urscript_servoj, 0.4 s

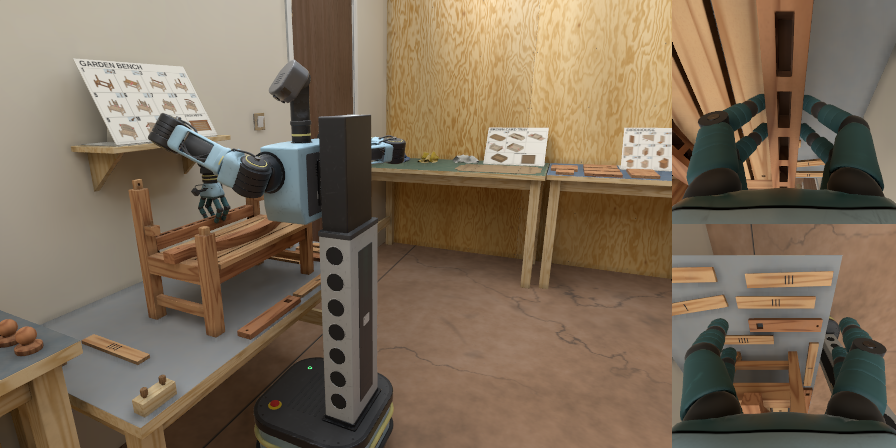R joints 91 130 -80 134 -83 98 4, 218 -470 291, 0 0 -100, -100 0 0, 112, tips 19 -66 131, 19 66 131, -19 66 131, -19 -66 131. L joints 118 13 -119 96 -63 68 70, 435 10 257, -1 0 -100, 100 -1 -1, 29, tips 18 23 130, 19 -22 131, -19 -22 131, -19 23 130. Torso joints 596. Base. Camera -665 1145 648, 45 -85 -27, -89 -46 -3
servoj([1.5856, 2.2735, -1.3966, 2.3436, -1.4495, 1.7088, 0.0781]) # right
rq_move(0) # right
set_thumb([0.019, -0.066, 0.131]) # right
set_index([0.019, 0.066, 0.131]) # right
set_middle([-0.019, 0.066, 0.131]) # right
set_ring([-0.019, -0.066, 0.131]) # right
servoj([2.0602, 0.2277, -2.0703, 1.6782, -1.0923, 1.1829, 1.2170]) # left
rq_move(189) # left
set_thumb([0.018, 0.023, 0.130]) # left
set_index([0.019, -0.022, 0.131]) # left
set_middle([-0.019, -0.022, 0.131]) # left
set_ring([-0.019, 0.023, 0.130]) # left
set_torso([0.596])
set_base([0.000, 0.000, 0.0000])

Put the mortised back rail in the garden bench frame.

servoj([2.0476, 0.2191, -2.0780, 1.6703, -1.0961, 1.1810, 1.2160]) # left
rq_move(223) # left
set_thumb([0.018, -0.004, 0.118]) # left
set_index([0.019, 0.019, 0.105]) # left
set_middle([-0.019, 0.019, 0.105]) # left
set_ring([-0.019, -0.018, 0.105]) # left
